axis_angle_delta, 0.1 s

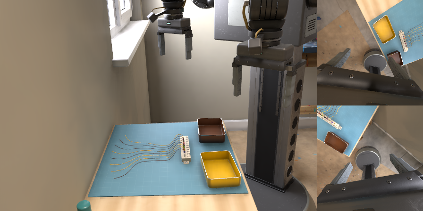R 433 -151 1032, 0 0 -100, 0 -100 0, 110. L 584 243 1008, 0 0 -100, 0 -100 0, 110. Camera 1201 529 1265, -65 -66 -38, -69 72 -6

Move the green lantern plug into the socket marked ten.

right position: 0.0 0.0 -2.1; rotation: -0.24 -0.91 -0.33 0.1
left position: -0.1 -0.1 -2.0; rotation: -0.50 -0.84 -0.21 0.1
